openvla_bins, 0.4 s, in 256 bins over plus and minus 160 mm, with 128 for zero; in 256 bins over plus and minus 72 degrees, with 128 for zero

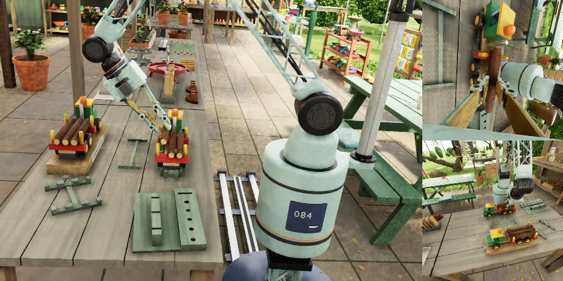R -174 -52 1378, 57 74 36, 82 -53 -20, 22. Base. Camera 667, 7 -91 -40

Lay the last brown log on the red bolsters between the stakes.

125 148 137 127 127 128 0 128 128 128
